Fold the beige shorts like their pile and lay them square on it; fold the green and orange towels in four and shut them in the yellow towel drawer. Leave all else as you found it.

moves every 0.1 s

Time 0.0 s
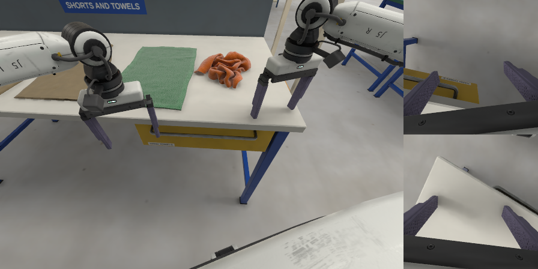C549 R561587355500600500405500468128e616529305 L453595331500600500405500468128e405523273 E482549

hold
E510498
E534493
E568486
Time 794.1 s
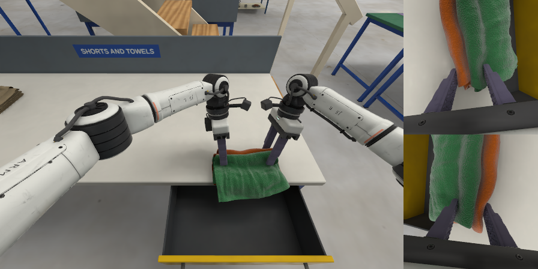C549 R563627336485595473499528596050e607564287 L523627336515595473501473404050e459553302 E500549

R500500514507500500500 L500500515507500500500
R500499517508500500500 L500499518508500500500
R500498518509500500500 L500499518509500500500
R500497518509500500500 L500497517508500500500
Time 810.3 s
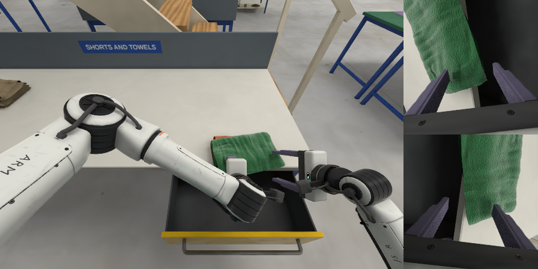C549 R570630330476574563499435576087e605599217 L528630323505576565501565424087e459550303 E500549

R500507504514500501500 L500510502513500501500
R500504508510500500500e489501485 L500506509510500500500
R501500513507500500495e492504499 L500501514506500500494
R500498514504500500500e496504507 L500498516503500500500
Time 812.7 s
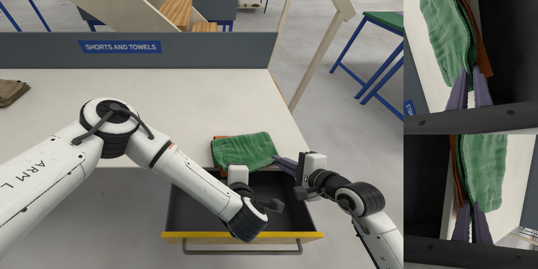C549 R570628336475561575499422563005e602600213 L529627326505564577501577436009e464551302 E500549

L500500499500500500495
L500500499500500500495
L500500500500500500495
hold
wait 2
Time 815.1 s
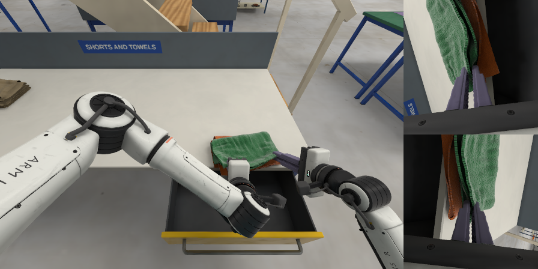C549 R570624337475561575499423563005e603600215 L529624327504564577501577436009e463549302 E500549

R500511497e494502493 L500516496500500500515
R500506498 L500510498
L500504501500500500521
hold
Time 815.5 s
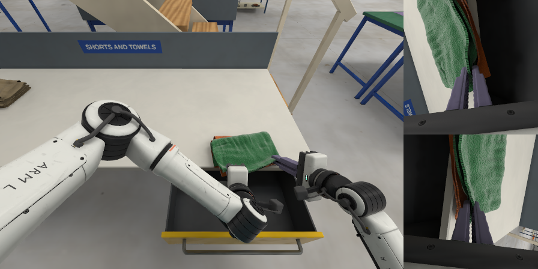C549 R570627336475561575499422563005e601600213 L528629326504564577501577436016e464552301 E500549

R500500500 L500499502
L500497501
R500500500 L500497500
L500498498
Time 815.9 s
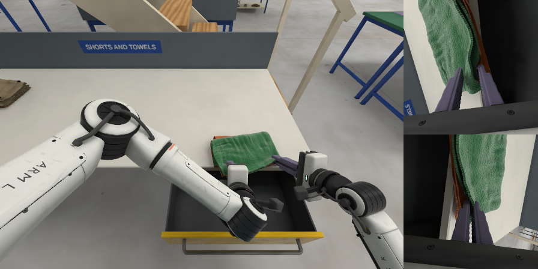C549 R570627336475561575499422563005e601600213 L529628327504564577501577436030e464551302 E500549

L500499496
L500500495
L500500496
hold
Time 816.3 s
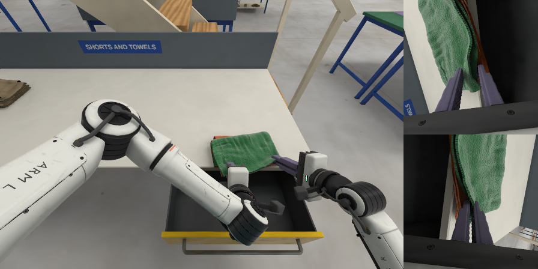C549 R570627336475561575499422563005e601600213 L528628325504564577501577436030e464551302 E500549

hold
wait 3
R500500501
hold
hold
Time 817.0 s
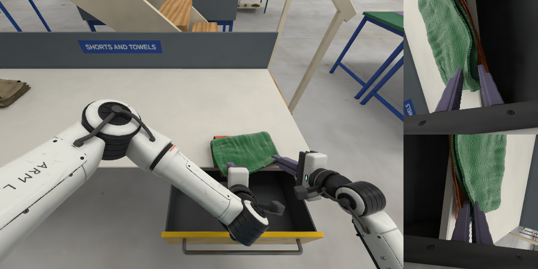C549 R570627336475561575499422563005e601600213 L529628325504564577501577436030e464551301 E500549

hold
L500497501
L500494503
L500494503
L500495502
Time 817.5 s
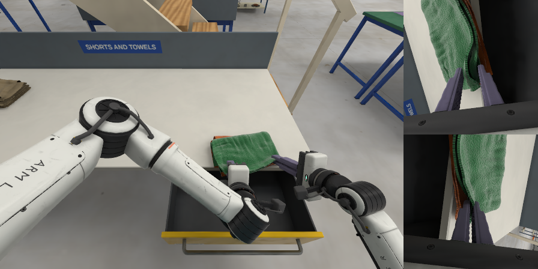C549 R570627336475561575499422563005e601600213 L529626326504564577501577436030e464550302 E500549

L500497501
L500498501500500500490
L500500500
L500501498500500500480
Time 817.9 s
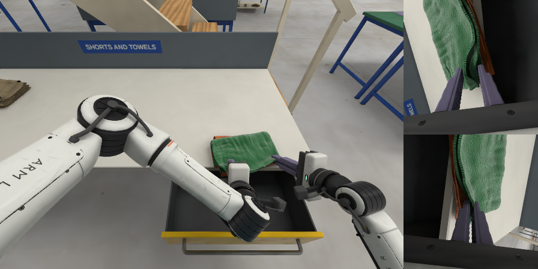C549 R570627336475561575499422563005e601600213 L529625326504564577501577436030e464550302 E500549

L500503497
L500503496500500500470
L500503497
L500503497
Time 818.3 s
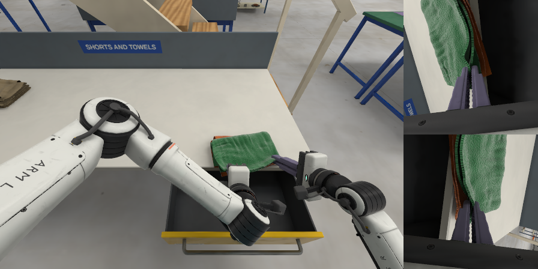C549 R570627336475561575499422563005e601600213 L529626325504564577501577436006e464551302 E500549

hold
hold
hold
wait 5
R500495502499500500500 L500496503499500500500
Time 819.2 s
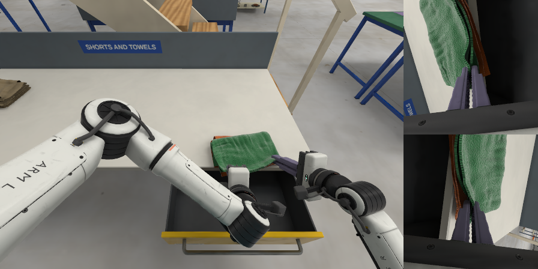C549 R570627336475562575499423563005e601600213 L529626324504564576501576436006e464551302 E500549

R500490505497500500500 L500490506497500500500
R500486506496500500500 L500486509496500500500
R500483507495500500500 L500484511495500500500
R500480508494500500500 L501481512494501500500
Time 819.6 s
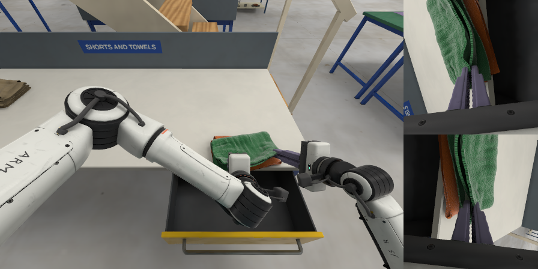C549 R570620339476566571499427568005e604600221 L529620328505569572501572431006e461546303 E500549

R500480509494500500500 L500480513494500500500
R499481508494500500500 L500482513494500500500
R500483507495500500500 L500483512495500500500
R500485506496500500500e502497524 L500485509496500500500
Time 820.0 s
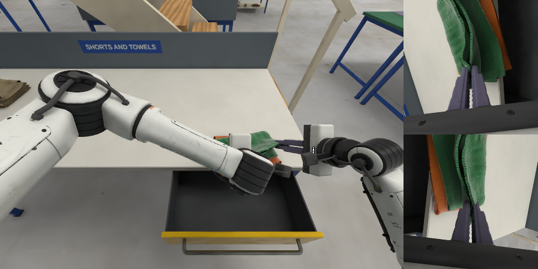C549 R570612342476572565499433574005e607599234 L529612334505575566501566425006e456540305 E500549

R500488505497500500500 L500488508497500500500
R500493503498500500500 L500494504498500500500
hold
hold
hold
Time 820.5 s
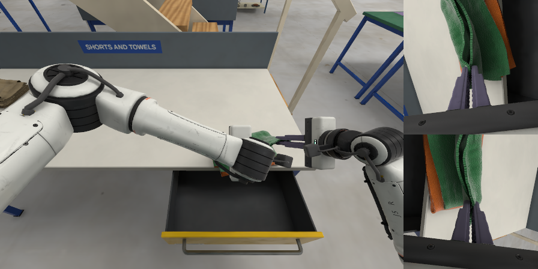C549 R570610343476573564499434575005e608598239 L529610335505576565501565424006e454538305 E500549

R499495507497500500500 L500495508497500500500
R499490515495500500500 L499490516495500500500
R500487518494500500500 L499487520493500500500
R499486517493500500500 L500486519493500500500
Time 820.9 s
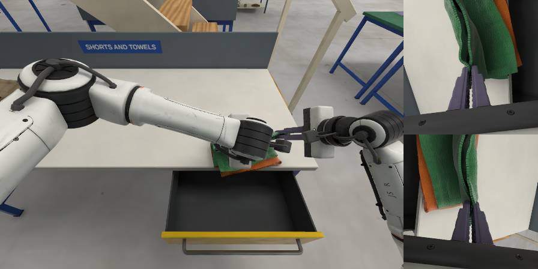C549 R570606348476577559499439579005e608595249 L528606340504580560501560420006e452535306 E500549

R500483515492500500500 L499482517493500500500
R499480513492500500500 L499480515492500500500
R499476509491500500500 L499477510491500500500
R499473504490500500500e506472534 L500473505490500500500
